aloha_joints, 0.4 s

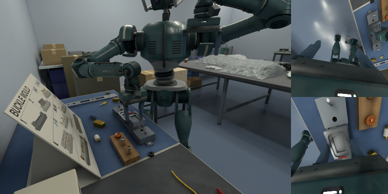R joints 64 35 -78 110 69 -94 -149, 400 -112 864, -1 0 -100, 65 -76 -1, 58. L joints 111 45 -79 121 -64 104 -99, 332 151 1130, 0 1 -100, 0 -100 -1, 110. Torso joints 397. Base. Camera 980 46 1188, -92 -17 -36, -17 99 -3
[1.932, 0.777, -1.375, 2.108, -1.111, 1.818, -1.729, 1.00, 1.111, 0.612, -1.353, 1.918, 1.208, -1.642, -2.592, 0.53, 0.397, 0.000, 0.000, 0.000]

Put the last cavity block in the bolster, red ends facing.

[1.932, 0.778, -1.375, 2.110, -1.111, 1.817, -1.729, 1.00, 1.104, 0.612, -1.356, 1.910, 1.200, -1.633, -2.592, 0.43, 0.397, 0.000, 0.000, 0.000]
